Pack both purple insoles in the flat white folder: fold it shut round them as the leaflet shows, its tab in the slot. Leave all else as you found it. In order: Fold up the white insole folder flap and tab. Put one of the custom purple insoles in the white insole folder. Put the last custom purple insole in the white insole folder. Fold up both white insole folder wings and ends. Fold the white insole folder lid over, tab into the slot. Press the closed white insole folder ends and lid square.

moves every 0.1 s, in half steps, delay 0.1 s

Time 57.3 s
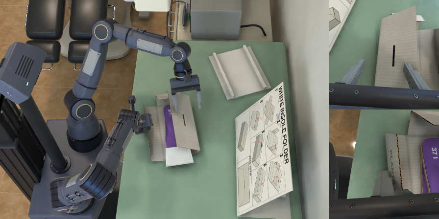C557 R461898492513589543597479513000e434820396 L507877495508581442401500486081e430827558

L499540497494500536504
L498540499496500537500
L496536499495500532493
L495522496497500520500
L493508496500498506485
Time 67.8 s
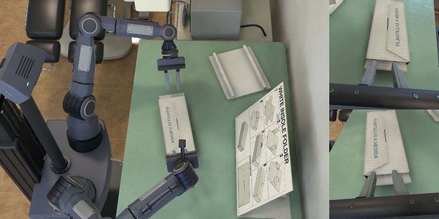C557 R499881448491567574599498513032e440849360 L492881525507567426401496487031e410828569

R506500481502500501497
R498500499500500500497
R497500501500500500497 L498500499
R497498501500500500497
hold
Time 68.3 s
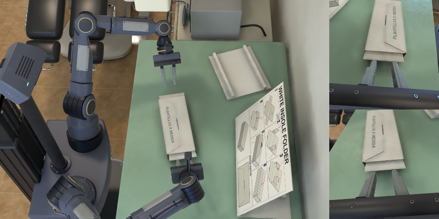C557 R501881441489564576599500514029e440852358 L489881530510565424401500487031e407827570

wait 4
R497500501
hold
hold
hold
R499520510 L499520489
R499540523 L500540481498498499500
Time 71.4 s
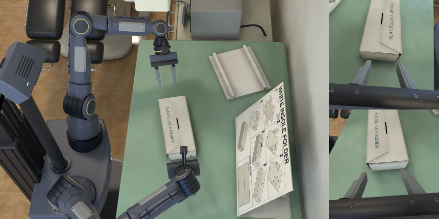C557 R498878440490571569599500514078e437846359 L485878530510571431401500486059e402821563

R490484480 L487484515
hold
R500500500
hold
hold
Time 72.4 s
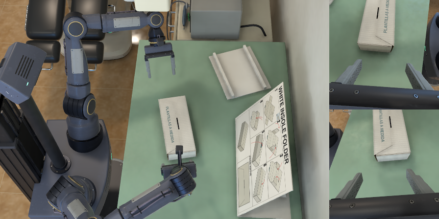C557 R495873434491577563599500514090e433841360 L481873536509577436401500486090e399818558

hold
hold
hold
hold
hold
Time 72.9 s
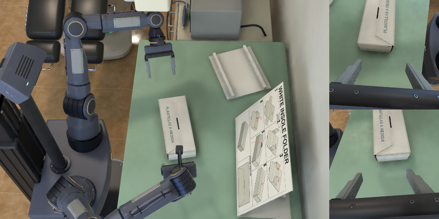C557 R495873434491577563599500514090e433841360 L481873536509577436401500486090e399818559

done
